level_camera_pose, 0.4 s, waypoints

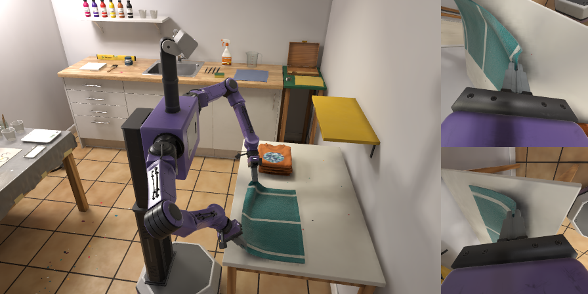R 97 1028 871, 59 81 3, -81 59 -4, 3. L 189 1021 1301, 7 73 -68, -7 68 73, 5. Base. Camera 1094, 0 53 85, 100 0 0
R524757468559581503419559496003 L547755575507573432493568573005 B500500500

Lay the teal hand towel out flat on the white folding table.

R520761468562579504421562496002 L544759576507573432493569572000
